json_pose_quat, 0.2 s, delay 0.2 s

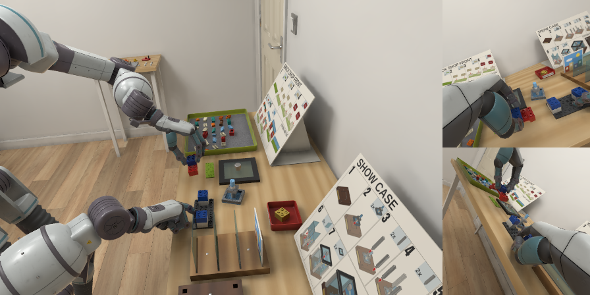R 580 -87 0, 26 11 -96, 69 67 26, 0, tips 45 95 117, 40 136 149, 7 50 80. L 584 163 105, 22 -19 -96, -97 -15 -19, 25, tips 22 -36 153, 30 -81 154, 6 -81 154. Camera 809 -729 690, -11 85 -52, 99 8 -8
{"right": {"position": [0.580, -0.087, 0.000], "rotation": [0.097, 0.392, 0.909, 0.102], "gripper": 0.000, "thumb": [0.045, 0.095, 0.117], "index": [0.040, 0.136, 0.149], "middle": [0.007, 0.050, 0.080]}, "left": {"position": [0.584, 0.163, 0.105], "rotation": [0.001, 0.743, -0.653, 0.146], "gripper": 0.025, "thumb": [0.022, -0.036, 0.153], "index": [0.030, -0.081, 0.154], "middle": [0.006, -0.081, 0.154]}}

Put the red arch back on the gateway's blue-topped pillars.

{"right": {"position": [0.579, -0.089, -0.016], "rotation": [0.088, 0.392, 0.913, 0.067], "thumb": [0.045, 0.096, 0.117], "index": [0.040, 0.121, 0.155]}, "left": {"position": [0.612, 0.078, 0.126], "rotation": [-0.028, 0.747, -0.645, 0.159], "gripper": 0.010, "thumb": [0.026, -0.071, 0.140], "index": [0.029, -0.058, 0.146], "middle": [0.007, -0.068, 0.149]}}
